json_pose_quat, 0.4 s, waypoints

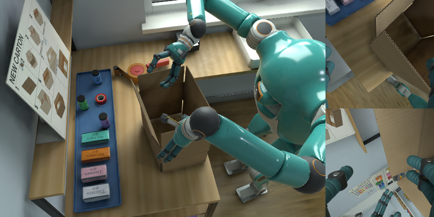R 573 -123 383, 81 45 -37, -49 17 -85, 75, tips 0 -47 145, 12 45 147, -12 46 147. L 600 134 379, 17 -41 -90, -71 -68 18, 126, tips 0 76 145, 12 -74 146, -12 -73 147. Base. Camera 756 544 1144, -17 -56 -81, -95 31 -2
{"right": {"position": [0.573, -0.123, 0.383], "rotation": [0.529, -0.617, 0.553, -0.181], "gripper": 0.075, "thumb": [0.000, -0.047, 0.145], "index": [0.012, 0.045, 0.147], "middle": [-0.012, 0.046, 0.147]}, "left": {"position": [0.600, 0.134, 0.379], "rotation": [0.164, 0.903, -0.365, 0.159], "gripper": 0.126, "thumb": [0.000, 0.076, 0.145], "index": [0.012, -0.074, 0.146], "middle": [-0.012, -0.073, 0.147]}, "base": [0.000, 0.000, 0.000]}

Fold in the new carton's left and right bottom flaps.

{"right": {"position": [0.584, -0.159, 0.393], "rotation": [0.696, -0.515, 0.497, -0.057], "gripper": 0.076}, "left": {"position": [0.578, 0.100, 0.394], "rotation": [0.183, 0.923, -0.290, 0.175], "thumb": [0.000, 0.075, 0.145], "middle": [-0.012, -0.074, 0.146]}}
